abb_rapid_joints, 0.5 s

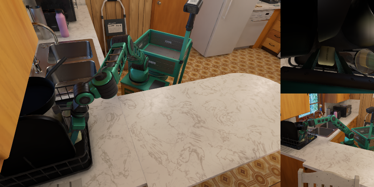R joints -6 43 18 55 63 53 2, 1036 -39 82, 26 -27 -93, -71 -70 0, 57. Camera 1262 393 752, -66 -28 -69, -44 90 5
MoveAbsJ [-5.9,43.2,17.9,54.9,63.3,53.4,2.1], vmax, fine, tool0;
g_MoveTo 57.4;

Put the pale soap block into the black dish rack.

MoveAbsJ [-1.9,44.4,25.1,59.1,62.9,47.6,4.4], vmax, fine, tool0;
g_MoveTo 67.5;
